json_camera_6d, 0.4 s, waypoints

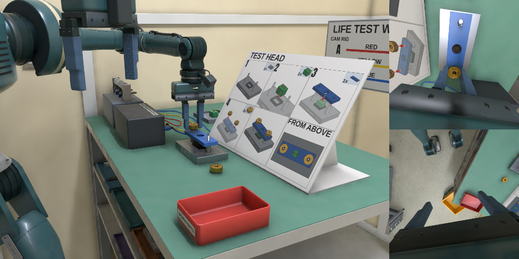R -136 -82 523, 1 96 29, 46 -26 85, 110. L -5 -15 949, 1 96 29, -95 9 -30, 28. Base. Camera 1178, -1 -96 -29
{"right": {"position": [-0.136, -0.082, 0.523], "rotation": [-0.888, -0.123, 0.442, 0.459, -0.258, 0.850], "gripper": 0.110}, "left": {"position": [-0.005, -0.015, 0.949], "rotation": [0.310, 0.272, -0.911, -0.951, 0.094, -0.296], "gripper": 0.028}, "base": [0.000, 0.000, 0.000]}

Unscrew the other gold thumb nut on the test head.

{"right": {"position": [-0.136, -0.083, 0.523], "rotation": [-0.889, -0.124, 0.442, 0.459, -0.258, 0.850], "gripper": 0.110}, "left": {"position": [-0.005, -0.015, 0.949], "rotation": [0.416, 0.260, -0.872, -0.909, 0.124, -0.397], "gripper": 0.000}, "base": [0.000, 0.000, 0.000]}
